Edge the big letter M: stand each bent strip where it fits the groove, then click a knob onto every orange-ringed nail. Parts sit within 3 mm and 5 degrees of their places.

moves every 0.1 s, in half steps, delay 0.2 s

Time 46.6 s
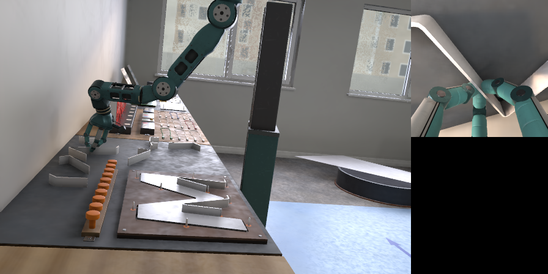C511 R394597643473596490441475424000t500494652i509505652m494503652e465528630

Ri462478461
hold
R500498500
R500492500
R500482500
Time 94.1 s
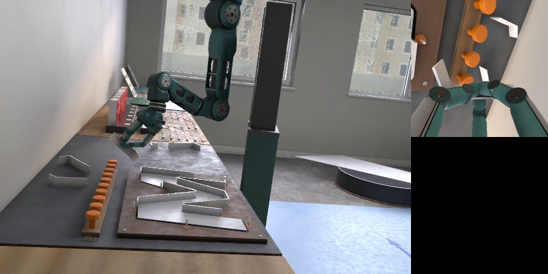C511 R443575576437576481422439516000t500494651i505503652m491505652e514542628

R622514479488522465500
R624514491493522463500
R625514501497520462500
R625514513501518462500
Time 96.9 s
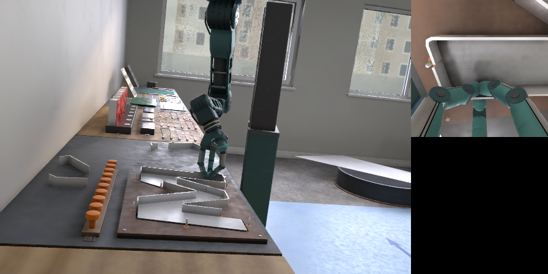C511 R514595581497600502415496552000t500494651i505503652m491505652e519537653

R500506500
R500506500
R500504502
hold
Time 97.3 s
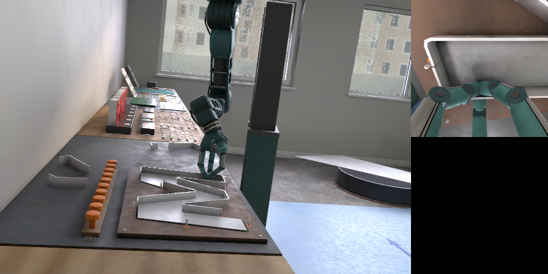C511 R514596581496600502415496552000t500494651i505503652m491505652e518537653

R500502502
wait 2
Rt500527479i464479463m537479464
Rt500510491i482490483m520489483
Rt500488500i508504498m496503498
Rt500480502i518510501m486508501
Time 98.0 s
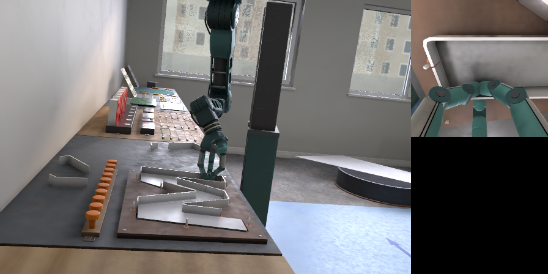C511 R514596581496600502415496552000t500494651i505503652m491505652e519537653

Ri519511502m484509501
Ri516509503m487507502
Rt500493501i506503501m495503501
Rt500494501i500500501m500500501
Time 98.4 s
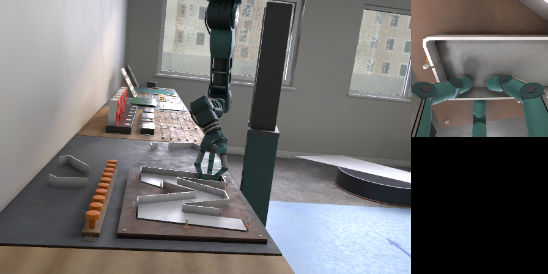C511 R514596581496600502415496552030t500478651i521512652m479512652e519537653

hold
Rt500496502i499499500
Rt500496502
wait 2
R500490498
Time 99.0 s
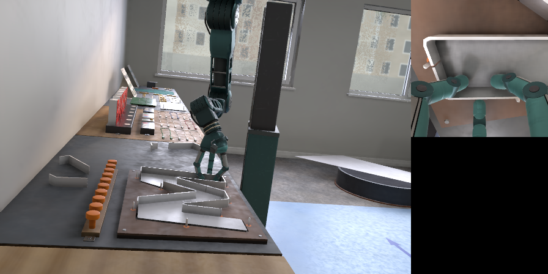C511 R514596581497600502415496552036t500474652i523513653m477513653e519537653

R498476498
R485456492500504500500t500501500
R466444486500510500500t500503499
R437456478500516500500
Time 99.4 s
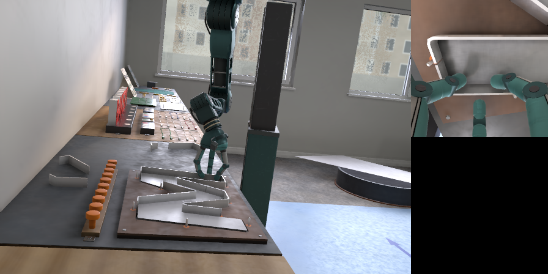C511 R514593581497600502415496553038t500470653i523513653m477513653e519537653

R412476471500520500500
R391490467500524500500
R379498470500526500500
R370500478500526500500
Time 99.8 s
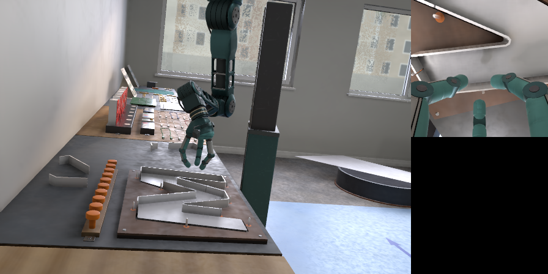C511 R499584576497600501422497563036t500473653i523513653m477513653e521540643

R369500484500524500500
R368500490500524500500
R369500496500524500500
R370500504500524502500
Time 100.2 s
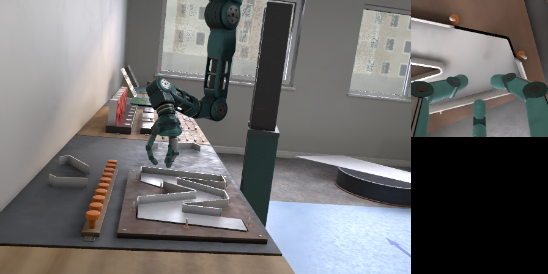C511 R471584571499600501436498577036t500473653i523513653m477513653e512542626

R370500510500522502500
R371498518498522502500
R372498524498522500500
R375500531500522500500
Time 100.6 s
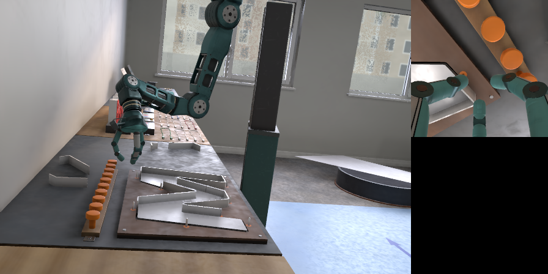C511 R442584573500600501450499587036t500473653i523513653m477513653e494540617

R376500537500522502500
R382500541500522502500
R392502543500520502500
R412514541500516502500
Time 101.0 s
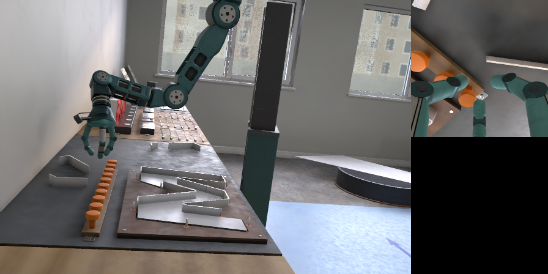C511 R415584580500600501465500594036t500473653i523513653m477513653e475533614

R437528532498510502500
R464534519498506500500
R485530510
R496516502
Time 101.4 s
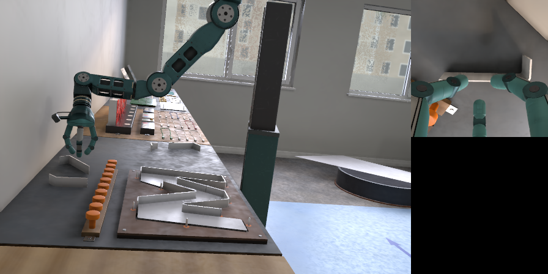C511 R398588588500600500475500597036t500473653i523513653m477513653e459524616

hold
hold
R502502500
hold
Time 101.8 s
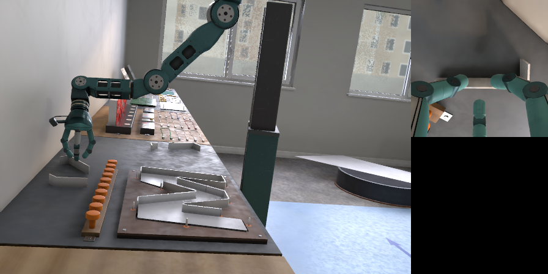C511 R397591588500600500476500597036t500473653i523513653m477513653e457522616

Rt500503500i497498500m503498500
R502508502502502502500t500505500i495497500m505497500
R504518501t500505500m505497500
R502526500500500500500t500505500i495497500m505497500
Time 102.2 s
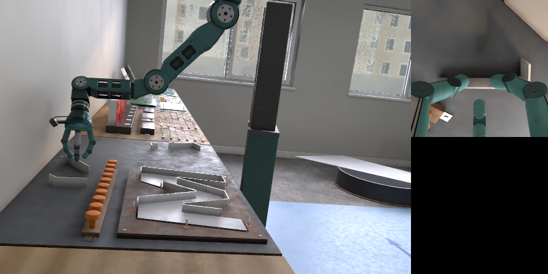C511 R397592588500600500476500597033t500475653i522513653m478513653e457522616

R500526500t500505500i495497500m505497500
R498520500t500505500i495497500m505497500
R500512502t500505500i495497500m506497500
R500504500t500505500i495497500m506497499
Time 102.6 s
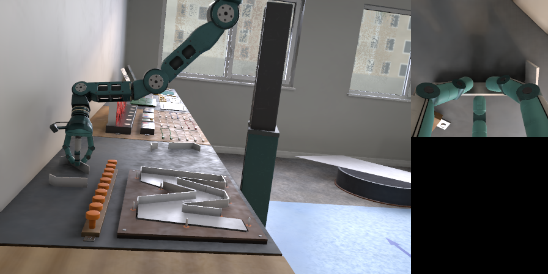C511 R398597588500600500476500597020t500481653i516509653m484509653e456522616

Rt500505500i495497500m506497499
Rt500505500i495497500m505497500
Rt500505500i495497500m501500500
Rt500506500i499499499
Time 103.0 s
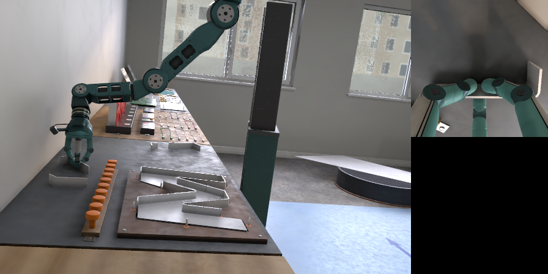C511 R398598588500600500476500597008t500487653i511506653m490506653e456521616

Rt500506500
Rt500507496i490494494m511494494
Rt500519487i473485481m528484480
Rt500530476i462478463m540477462
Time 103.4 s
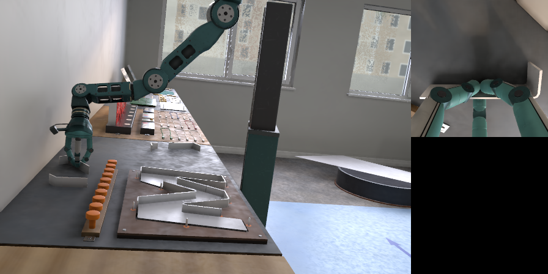C511 R398598588500600500476500597004t500492654i509505653m489506654e456521616

Rt500532473i461477458m542476456
Ri461477458
hold
Rt500531475
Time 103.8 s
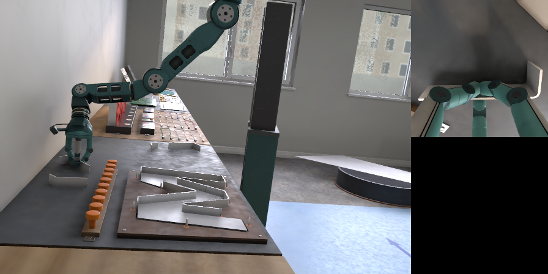C511 R398598588500600500476500597000t500494651i505503651m491505652e456521616

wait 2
R500492500
R500482500
R500466502
R500454502
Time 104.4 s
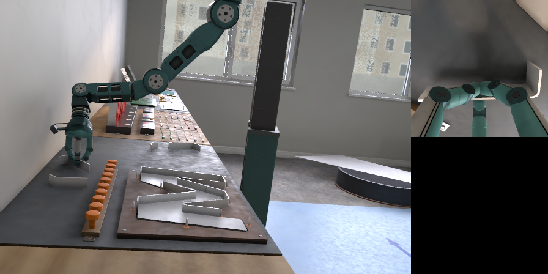C511 R398597588500600500476500597000t500494651i505503651m491505652e456521616

R500448500
R500448500
R502462500
R500476500
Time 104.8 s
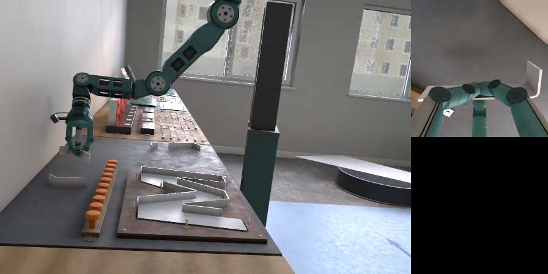C511 R398587589499600500476500597000t500494651i505503651m491505652e458523617

hold
hold
R500500500
hold
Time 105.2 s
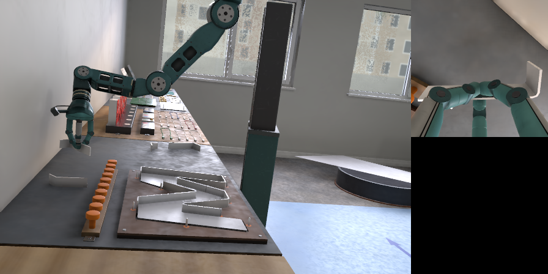C511 R398583589500600500476500597000t500494651i505503651m491505652e459524617

hold
B498500494
B494500483
B490500468
B487500455
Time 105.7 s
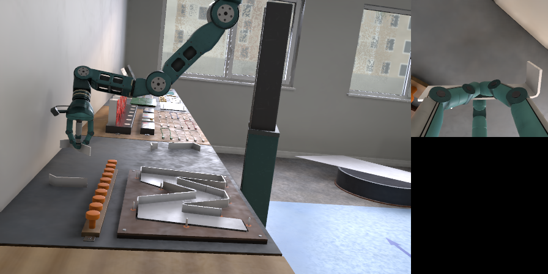C511 R398583590500600500477500597000t500494651i505503651m491505652e459523617

R504498503 B483501444
R502498504 B480501435
B478501427
B477502421
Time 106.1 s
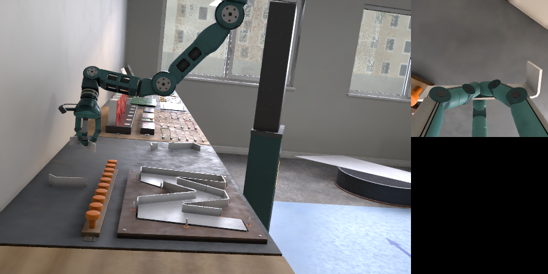C511 R401583606500600500490500599000t500494651i505503651m491505652e464524624

R500500500 B475502417
R500500502 B475502417
B475502418
B476502422
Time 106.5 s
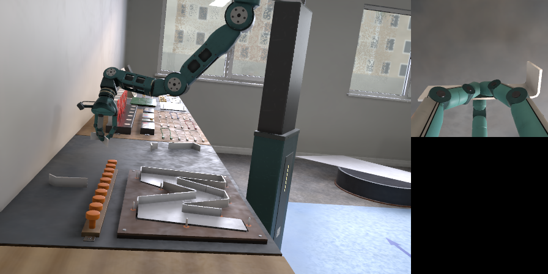C511 R410583633500600500512500599000t500494651i505503651m491505652e475524637

B477502427
B480502435
B484501446
R498502498 B487501458
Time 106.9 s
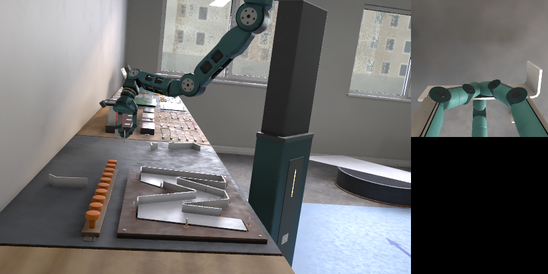C511 R425582658500600500533500594000t500494651i505503651m491505652e490523647

B490501470
R498500498 B494501483
R498500496 B496501497
B490501515
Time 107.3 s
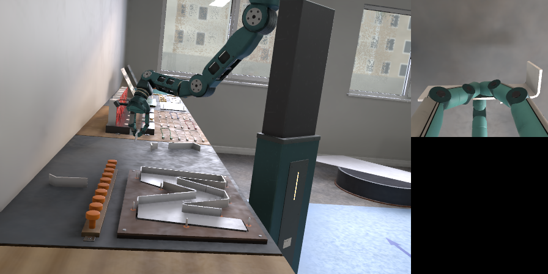C511 R435583669500600500544500590000t500494651i505503651m491505652e499524651

B478500533
B466499550
R505494489 B458498560
B455498564
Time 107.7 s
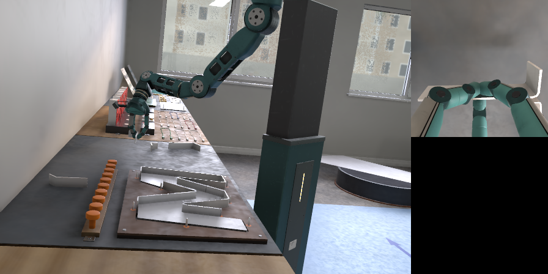C511 R435583658500600500539500592000t500494651i505503651m491505652e501524645

R503496496 B456498563
B462499555
B471499542
B483500524
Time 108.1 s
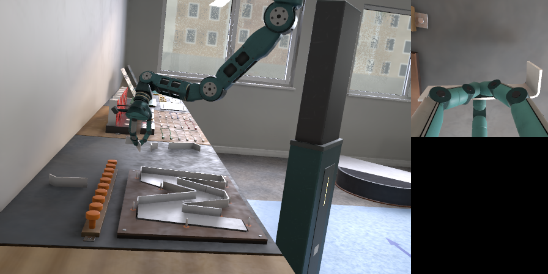C511 R444582619500600501521499598000t500494651i505503651m491505652e509524622

R497502506 B496500511
R497502506 B505500513
R495504505 B511500527
B516501544
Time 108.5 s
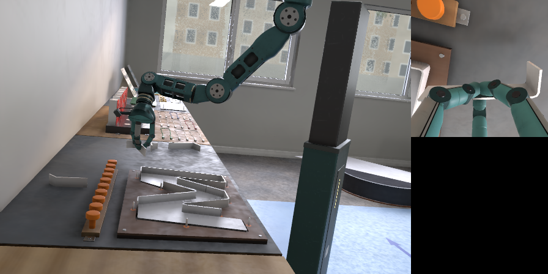C511 R448582608500600501514499599000t500494651i505503651m491505652e515524611

R498500496 B521501557
B524501565
B525502568
B525502569
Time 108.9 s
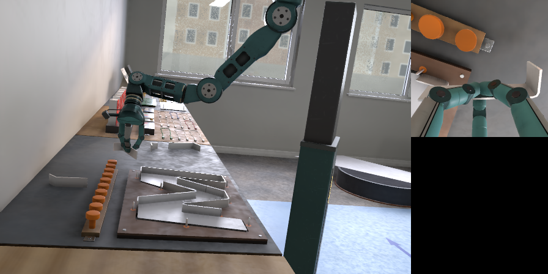C511 R439582592500600500500500600000t500494651i505503651m491505652e507524606

B523502564
B520501555
B516501544
B511501530
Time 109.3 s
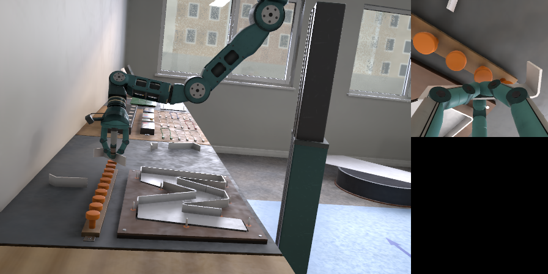C511 R432583567500600500480500598000t500494651i505503651m491505652e495524594

R502498502 B505500515
R502498504
R502498504
hold
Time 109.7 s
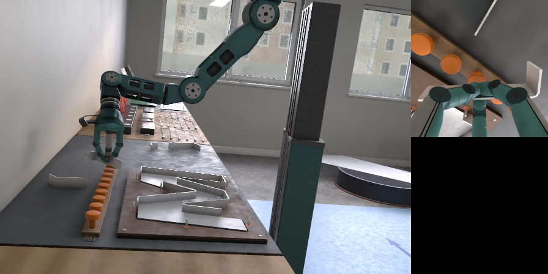C511 R431583557500600501473499596000t500494651i505503651m491505652e491524588

hold
hold
R499502492502490502500
R500500484505478505500
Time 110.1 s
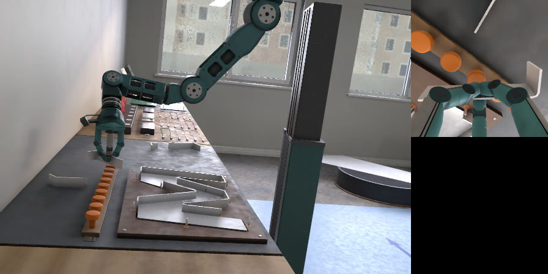C511 R431582558500600500473500596000t500494651i505503651m491505652e491524588

R498496466509460511500
R498494450512442517500
R499490430513428521500
R502490419515420520500
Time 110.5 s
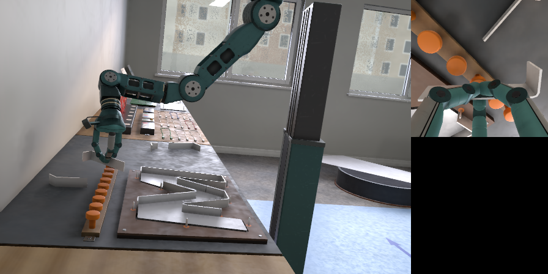C511 R430582552493600504453493588000t500494651i505503651m491505652e490522585

R513492412514414516500
R525496410511414511500
R535498411509416507500
R543498410509416505500
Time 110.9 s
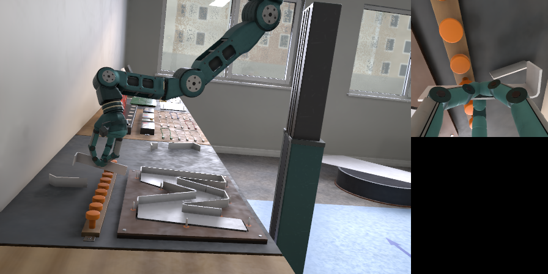C511 R432581535477597505413477544000t500494651i505503651m491505652e488517572

R552500411509418505500
R560500412506418503500
R566500415504418503500
R571500419502418504500
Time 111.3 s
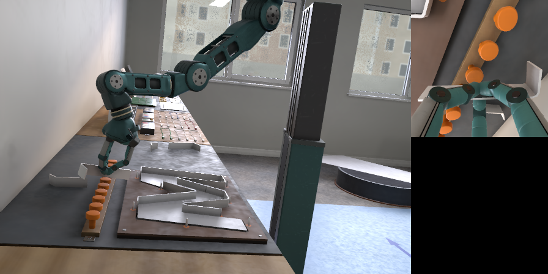C511 R441581515472596495405472484000t500494651i505503651m491505652e491511558

R575500422502418502500
R580500426502420502500
R584500429502420504500
R589502435502420504500
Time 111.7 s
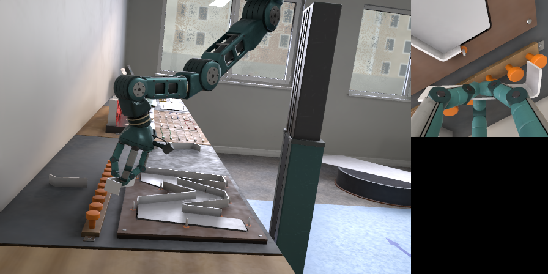C511 R457581498478596482433471432000t500494651i505503651m491505652e498509547

R591500440502420504500
R596500448503420506500
R600502462505420505500
R604504473507418505500
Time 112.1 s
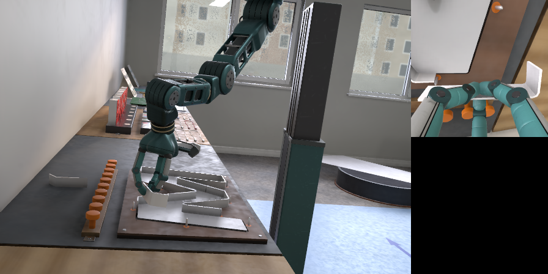C511 R477581483488596473484472405000t500494651i505503651m491505652e510510540

R605504485511418505500
R604504495515420504500
R600506510521422506500
R593508521523428505500
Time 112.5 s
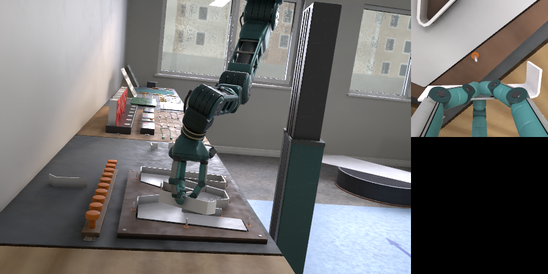C511 R499582478500597477543479412000t500494651i505503651m491505652e524515539

R575512523519442506500
R553518520515456504500
R530522512510474501500
R513522506504488500500
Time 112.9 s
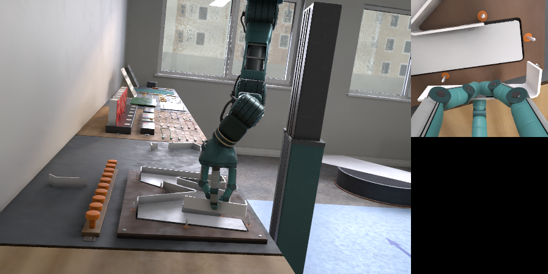C511 R518584483504600492580492440000t500494651i505503651m491505652e536520542

R502512502
R500504500500500500500
hold
hold
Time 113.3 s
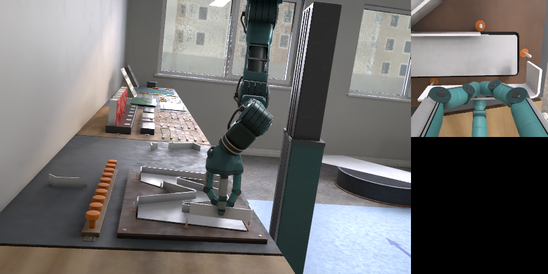C511 R520588484504600496585494448000t500494651i505503651m491505652e538521542

R498500502
R498504502
R498512500
R498520500
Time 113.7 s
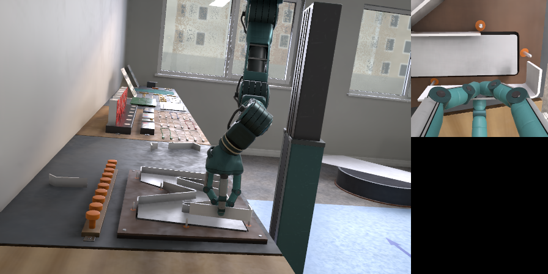C511 R520588484504600496585495447000t500494651i505503651m491505652e538521542

R498526500
R500526500
R500520500
R500512500
